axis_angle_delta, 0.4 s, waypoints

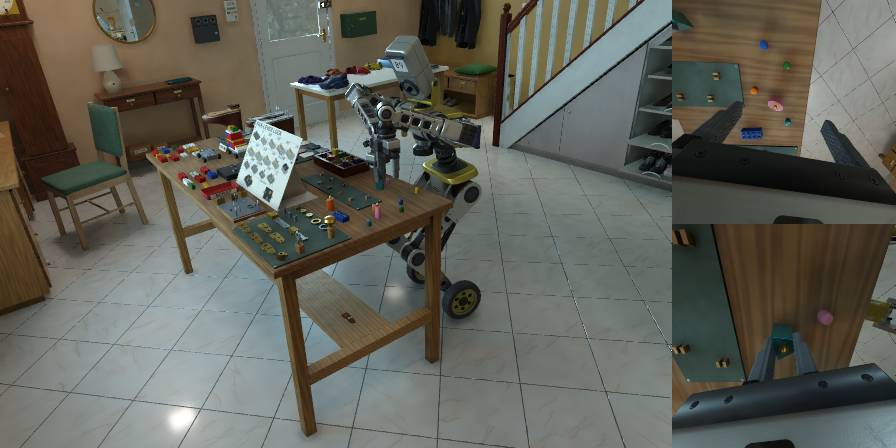R 333 156 846, 0 1 -100, -91 -40 0, 25. L 420 401 982, 0 0 -100, 0 100 0, 110. Base. Camera 1158 1874 1609, -30 -84 -45, -92 37 -8

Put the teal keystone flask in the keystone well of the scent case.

right position: 0.2 -0.4 5.3; rotation: 0.02 -0.05 1.00 1.0; gripper: 0.1
left position: 0.0 0.0 0.0
base: 0.0 0.0 0.0
